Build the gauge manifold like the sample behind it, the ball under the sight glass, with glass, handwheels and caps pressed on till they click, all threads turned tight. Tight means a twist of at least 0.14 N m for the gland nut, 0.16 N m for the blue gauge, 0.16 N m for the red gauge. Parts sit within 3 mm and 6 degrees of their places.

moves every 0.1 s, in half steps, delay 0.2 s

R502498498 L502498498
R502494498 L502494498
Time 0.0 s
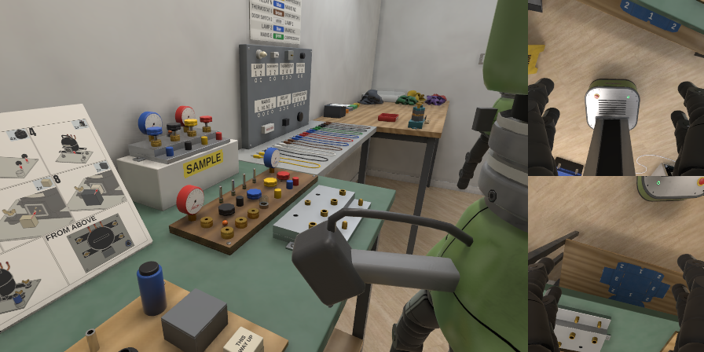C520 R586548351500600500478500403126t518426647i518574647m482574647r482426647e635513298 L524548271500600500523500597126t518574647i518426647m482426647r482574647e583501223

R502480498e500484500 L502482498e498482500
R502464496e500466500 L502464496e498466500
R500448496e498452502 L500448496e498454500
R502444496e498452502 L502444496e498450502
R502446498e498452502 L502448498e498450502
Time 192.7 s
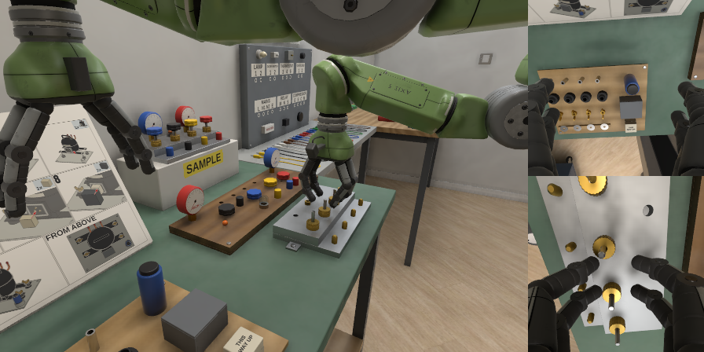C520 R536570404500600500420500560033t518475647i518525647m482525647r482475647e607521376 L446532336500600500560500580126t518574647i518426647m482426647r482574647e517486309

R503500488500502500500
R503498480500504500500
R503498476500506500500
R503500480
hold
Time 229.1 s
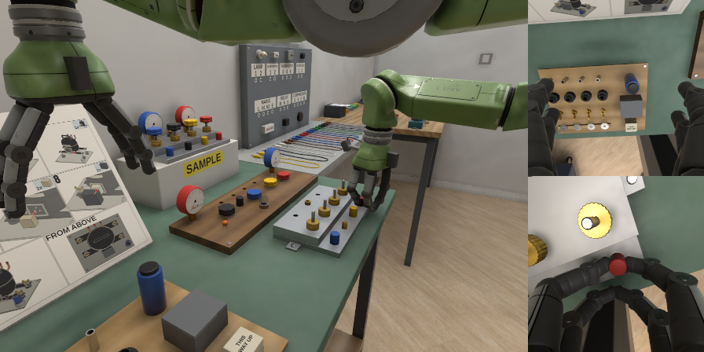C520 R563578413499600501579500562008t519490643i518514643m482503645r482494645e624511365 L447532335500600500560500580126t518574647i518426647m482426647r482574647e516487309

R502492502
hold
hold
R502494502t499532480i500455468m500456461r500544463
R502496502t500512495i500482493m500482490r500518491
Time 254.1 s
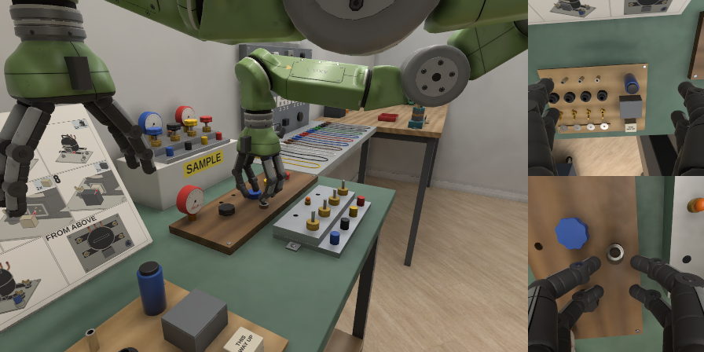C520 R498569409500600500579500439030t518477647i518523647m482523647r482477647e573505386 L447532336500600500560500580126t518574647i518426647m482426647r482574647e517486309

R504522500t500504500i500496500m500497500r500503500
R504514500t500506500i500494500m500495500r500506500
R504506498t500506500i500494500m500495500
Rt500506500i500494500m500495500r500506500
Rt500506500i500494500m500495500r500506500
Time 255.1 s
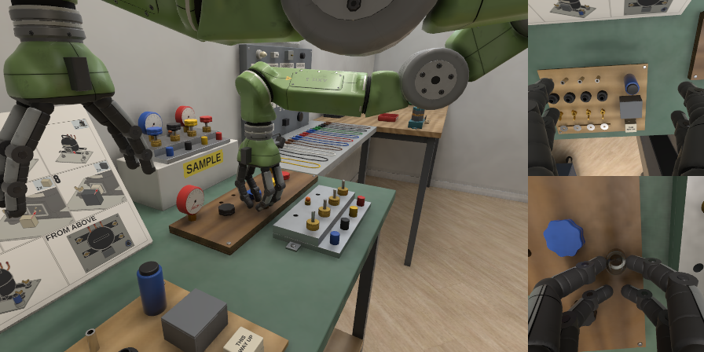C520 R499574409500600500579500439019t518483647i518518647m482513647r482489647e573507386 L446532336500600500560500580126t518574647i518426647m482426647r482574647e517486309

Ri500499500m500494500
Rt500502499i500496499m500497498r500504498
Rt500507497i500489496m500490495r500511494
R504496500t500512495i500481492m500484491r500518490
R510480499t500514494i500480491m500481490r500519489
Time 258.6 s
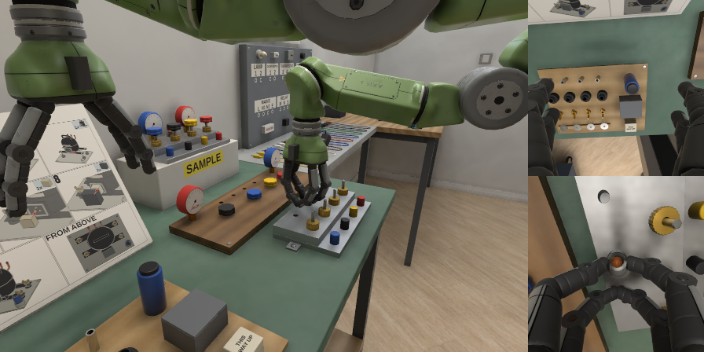C520 R523572406500600500575500433012t518487644i518516645m482506645r482497645e596514380 L447531336500600500560500580126t518574647i518426647m482426647r482574647e517486309

R506526498
hold
hold
R506518496
R508512497
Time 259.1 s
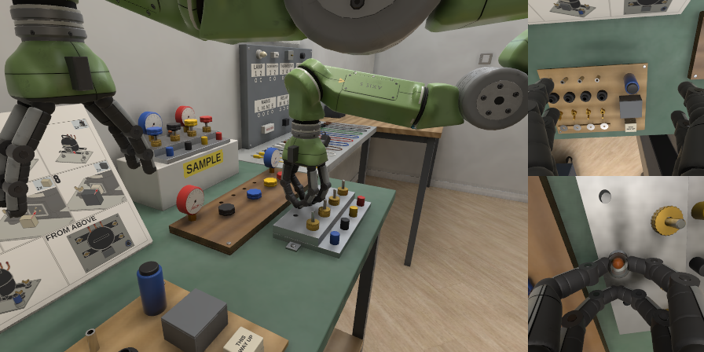C520 R523573407500600501574501433012t518489643i518517644m482506645r482497645e595514380 L447532336500600500560500580126t518574647i518426647m482426647r482574647e517486309

R506506496
R506500496
R506496496
R506492496
R506492496
hold
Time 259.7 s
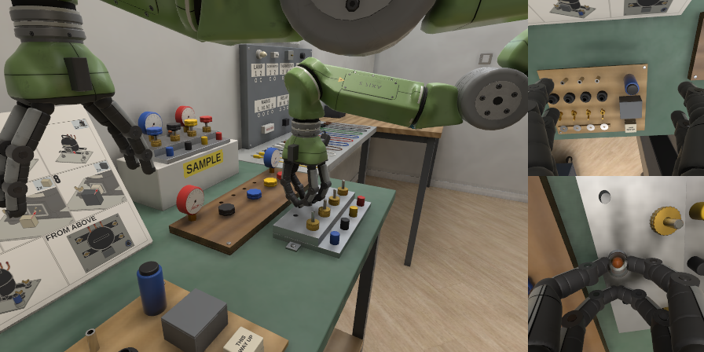C520 R523573407501600501575500433012t518488644i518517644m482506645r482497645e596514380 L446532336500600500560500580126t518574647i518426647m482426647r482574647e517486309

hold
R504496498t500522488i500466482m500468478r500532477
Rt500501500i500499500m500499500r500501500
Rt500499500i500501500m500501500r500499500
R504498498t500499500i500501500m500501500r500499500
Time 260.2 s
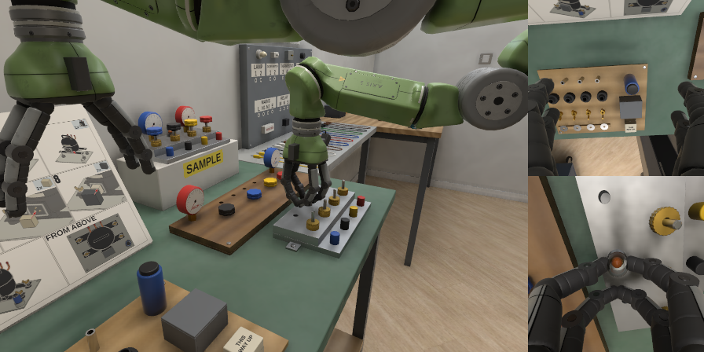C520 R523572407500600500575500434013t518487644i518517645m482506645r482497645e596514379 L446532336500600500560500580126t518574647i518426647m482426647r482574647e517486308

Ri500501499m500501499r500499499
Rt500500499i500502500m500501499r500499499
Rt500493500i500507501m500510500r500490500
Rt500490501i500507501m500513501r500484501
Ri500505501
Rt500498501i500501501m500507501
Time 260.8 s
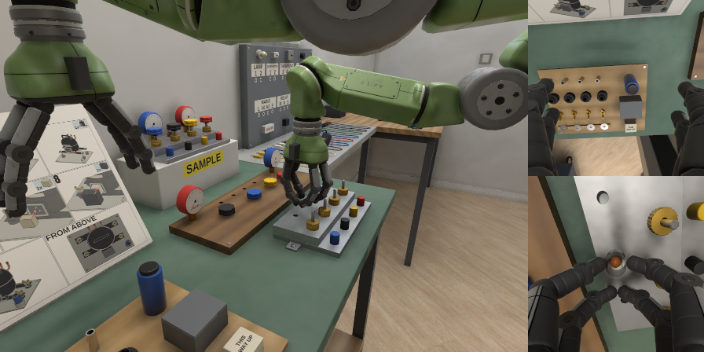C520 R524572406500600500575500433023t518481645i518520645m482511645r482492645e596514379 L446532336500600500560500580126t518574647i518426647m482426647r482574647e517486309

R502496500t500498500i500503500m500507500r500492500
R502480500t500495500i500506500m500510500r500490500
R500458500
R492438503
R479432511
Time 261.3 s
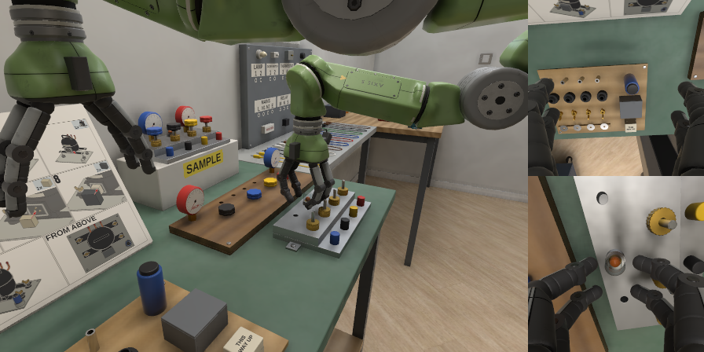C520 R524571406500600500575500433038t518472646i518527646m482526646r482474646e596514379 L447532336500600500560500580126t518574647i518426647m482426647r482574647e517486309

R454456523
R432490536
R419520543
R415534543
R419540541500502502500
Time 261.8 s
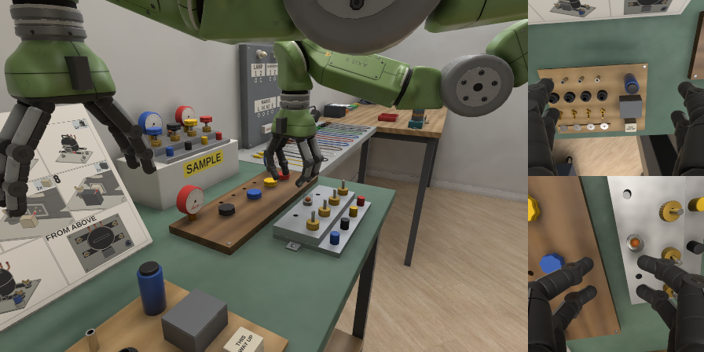C520 R515560411500600500575500433045t518469646i518531646m482531646r482469646e586509383 L447532336500600500560500580126t518574647i518426647m482426647r482574647e517486309

R426538537
R442532530
R461528522
R481518511
hold
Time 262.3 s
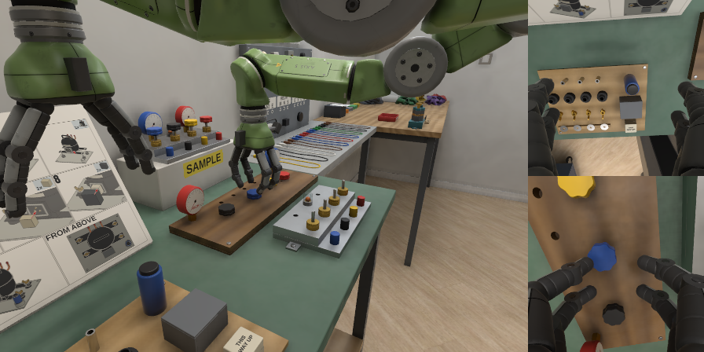C520 R495569421501600499574499433045t518469646i518531646m482531646r482469646e566501392 L446532336500600500560500580126t518574647i518426647m482426647r482574647e517486309

hold
hold
R502508500
R502516500
R502520500
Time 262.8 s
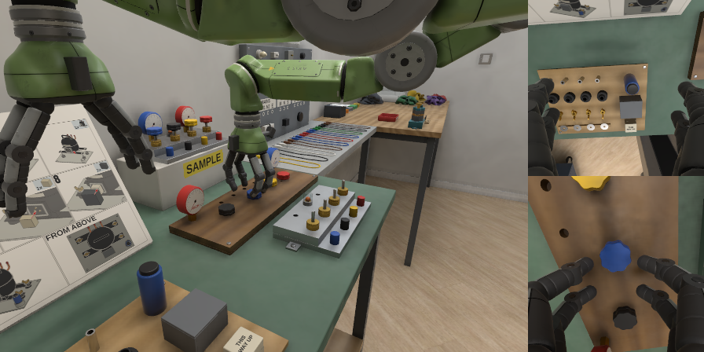C520 R492571422500600500574500433045t518469646i518531646m482531646r482469646e564500393 L447532336500600500560500580126t518574647i518426647m482426647r482574647e517486308

R502516500t500502500i500498500m500498500r500503500
R502510498t500507500i500492500m500492500r500508500
Rt500511500i500489500m500489500r500512500
R504500500t500511500i500489500m500489500r500511500
Rt500503499i500495498m500496498r500505498
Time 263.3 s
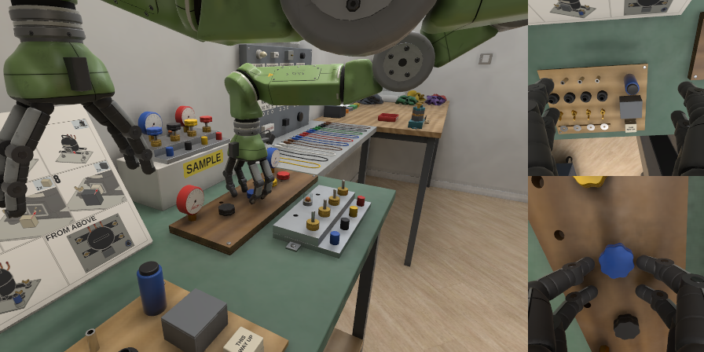C520 R492575422500600500574500433040t518472646i518528646m482529646r482472646e563500393 L446532336500600500560500580126t518574647i518426647m482426647r482574647e517486309

Rt500509496i500483494m500488495r500512495
Rt500517492i500472488m500479490r500521490
Rt500519492i500472488m500480491r500520491
Rt501522492i500469488m500485494r500515494
hold
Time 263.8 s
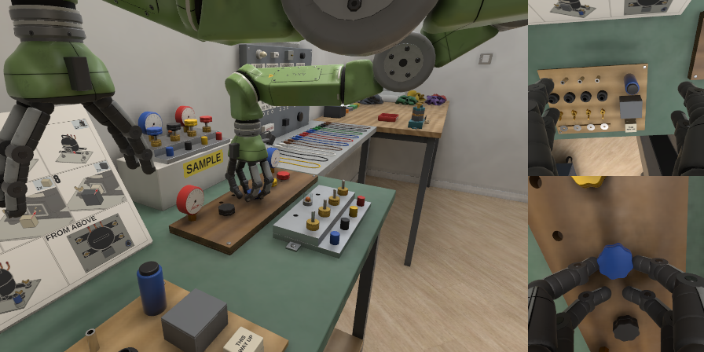C520 R492576422500600500574500433031t518476646i518524646m482510641r482491642e563500393 L446532336500600500560500580126t518574647i518426647m482426647r482574647e517486309

hold
R511480487i500469487
R522464471
R539460446500498500500
R555464425500496500500
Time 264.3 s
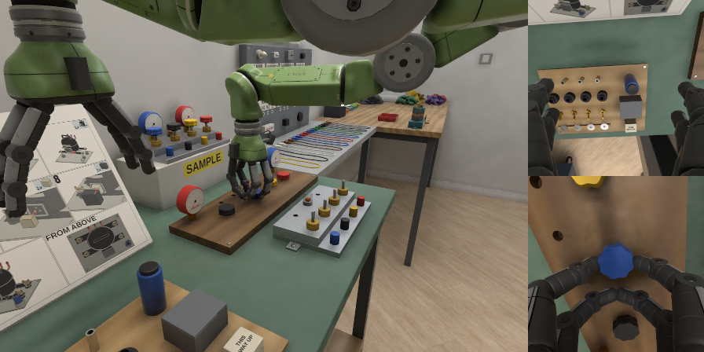C520 R493575421500600500574500433030t519477646i518524646m482506641r482495641e564501393 L446532336500600500560500580126t518574647i518426647m482426647r482574647e517486309

R564468412
R564468408500496498500
R564470408500496498500
R564472410
R564476410498496498500
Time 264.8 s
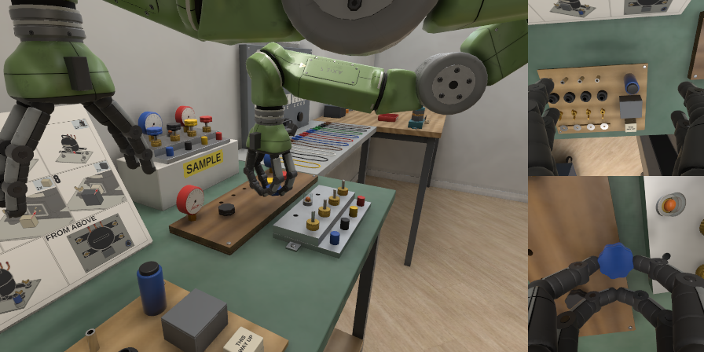C520 R505565403499600501575501434030t519477646i518524646m482506641r482495641e580509382 L447532336500600500560500580126t518574647i518426647m482426647r482574647e517486309

R559480414
R550492429
R537506450498498500500
R520510475
Ri501468487
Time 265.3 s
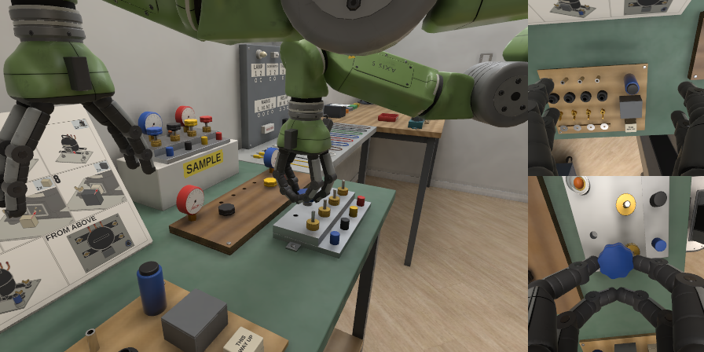C520 R520560382500600501577501436030t519477646i518524646m482506641r482495641e596512374 L447532336500600500560500580126t518574647i518426647m482426647r482574647e517486309

R502500498i501468487
Ri501469487
R504500500500500498500t499521492i502469486
R502504500500502498500i502469486
R498508498i502469487
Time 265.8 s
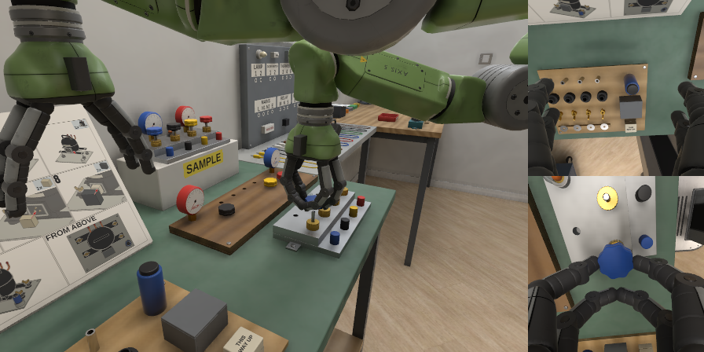C520 R522561379500600500578500437030t519477646i518524646m482506641r482495641e598513374 L446532336500600500560500580126t518574647i518426647m482426647r482574647e517486309

R500512498500502500500i502469487
R502510500i502469487
R502508500i502469487
R502508500i502469487
Ri502469487
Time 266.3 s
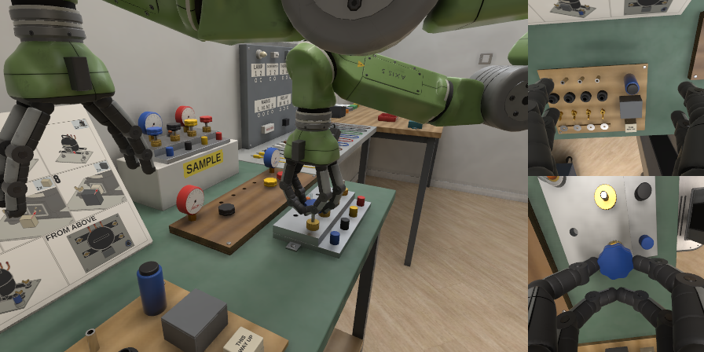C520 R522563379501600500577500436030t518477646i518524646m482506641r482495641e598513374 L447532336500600500560500580126t518574647i518426647m482426647r482574647e517486309

Ri502469487
Ri502469487
Ri502469487
R502500500t500524490i502464483m500485492r500515491
R502502500t500527488i501460479m500481489r500519488
R502506500t500521492i501468486m500485492r500515492
Rt500507498i500489497m500495498r500505498
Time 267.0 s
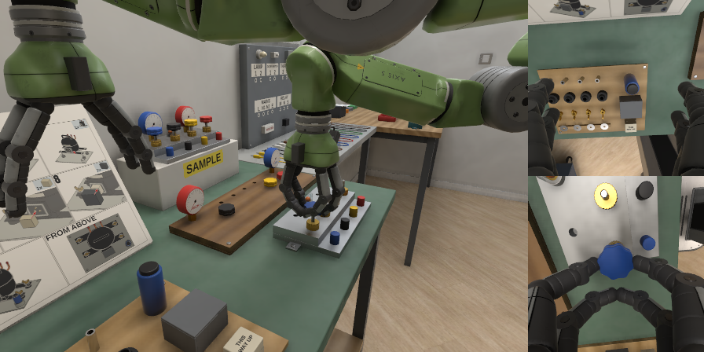C520 R522565379501600500577500436030t518477646i518523646m482506641r482495641e598514374 L447532336500600500560500580126t518574647i518426647m482426647r482574647e517486309

Rt500499500i500501500m500501500r500499500
Rt500499500i500501500m500502500r500499500
Rt500499500i500502500m500502500r500498500
Rt500498500i500502500m500502500r500498500
Rt500494500i500505500m500508502r500492502
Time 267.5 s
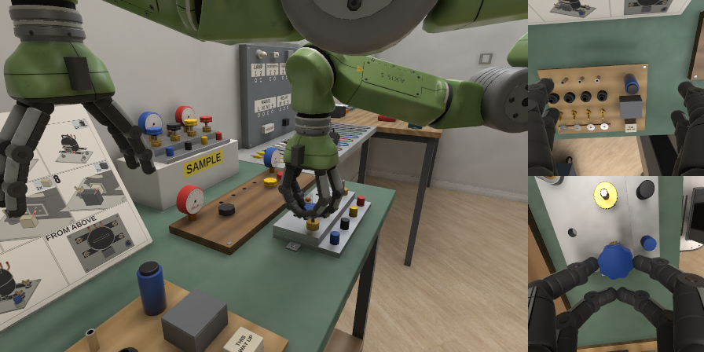C520 R522565379501600500577500436034t518475646i518526647m482508641r482493641e598514374 L447532336500600500560500580126t518574647i518426647m482426647r482574647e517486309

Rt501492500i500506500m500517504r500482504
Rt501495500i500503500m500518504r500481504
Rt501500500m500514503r500485503
Rm500508502
R504490500r500496501
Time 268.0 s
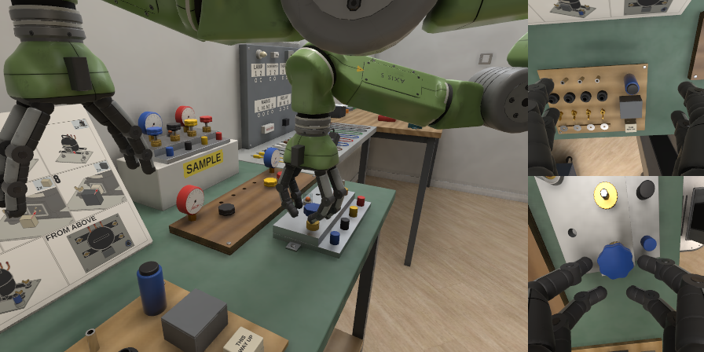C520 R522566379501600500577500436048t518467646i518531647m482522645r482478645e598514374 L446532336500600500560500580126t518574647i518426647m482426647r482574647e517486309

R504480500
R504476502m500501500r500498500
R504478500t500502500i500497500m500497500r500503500
R504484500t500508500i500491500m500491500r500509500
R502492500t500511500i500488500m500488500r500512500
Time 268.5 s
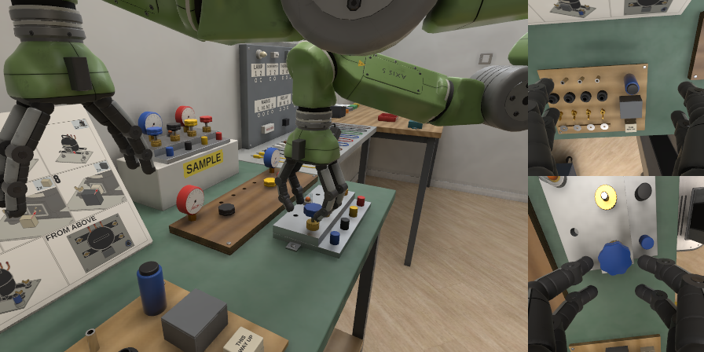C520 R522563379500600500577500436046t519469646i518531647m482530647r482470647e598513374 L447532336500600500560500580126t518574647i518426647m482426647r482574647e517486309

Rt500511500i500488500m500488500r500512500
R502498500t500511500i500488500m500488500r500512500
Rt500502500i500495499m500496499r500504499
Rt500509496i500485494m500485494r500514494
Rt500504500i500496500m500496500r500504500
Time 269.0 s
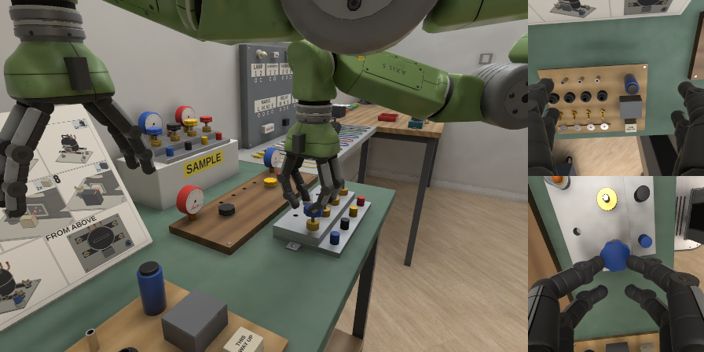C520 R522560379501600500577500436018t519483646i518517647m482516647r482484647e597512374 L446532336500600500560500580126t518574647i518426647m482426647r482574647e517486309

Rt500502501
Rt500500502i500501503m500501503r500499503
Rt500503501i500497501m500497501r500503501
Rt500504500i500495500m500495500r500505500
Rt500505500i500495500r500505500
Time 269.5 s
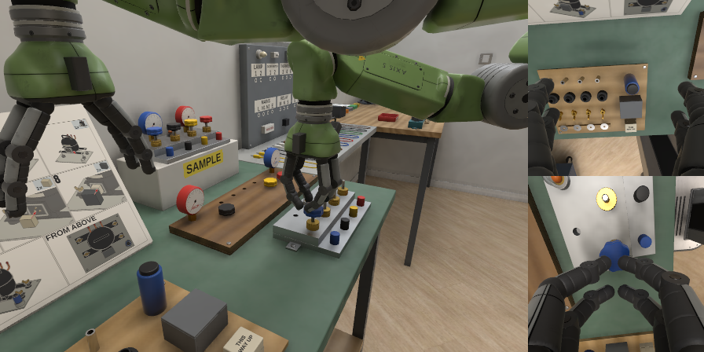C520 R522560379501600500577500436005t519488646i518510647m482509647r482490647e597512374 L447532336500600500560500580126t518574647i518426647m482426647r482574647e517486309

Rt500505500
Rt500508496i500488494m500487494r500513494
Rt500518490i500473484m500472484r500527484
R502504500t500512494i500480490m500480490r500520490
R502510500t500504498i500491496m500491496r500509496
